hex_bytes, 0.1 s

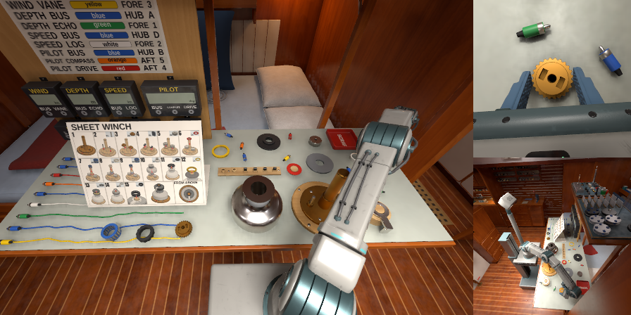R 544 623 495, -22 87 -44, -89 0 45, 55. Base. Head -1 47. Camera 647, 0 73 68, 100 0 0

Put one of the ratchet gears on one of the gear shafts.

8FD8617FE7BF80286F97A800800800800800
